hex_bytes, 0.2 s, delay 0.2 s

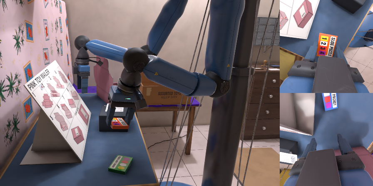R -277 347 1132, -4 100 -4, -47 2 88, 70. L -61 329 720, -24 95 21, 92 15 36, 54. Base. Camera 467, 1 30 95, 100 -3 0

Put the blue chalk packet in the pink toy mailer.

9D98888E78129047E04188038077FF800800800855800800800
